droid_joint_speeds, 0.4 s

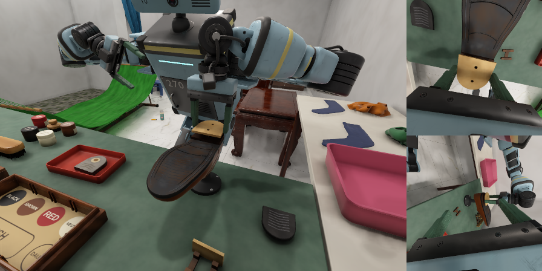R joints 114 51 -66 131 -59 50 -116, 354 -34 279, -14 86 -49, -9 48 87, 110. L joints 124 64 -77 122 101 -103 -111, 416 296 189, -2 -1 -100, 16 -99 0, 74. Torso joints 355. Base. Camera 825 503 400, -77 -43 -47, -50 86 3

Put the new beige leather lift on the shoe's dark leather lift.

[0.00, 0.00, 0.00, 0.00, 0.00, 0.00, 0.00, 0.00, -0.05, 0.01, -0.02, 0.02, -0.05, 0.04, -0.01, 0.41, 0.000, 0.000, 0.000, 0.000]
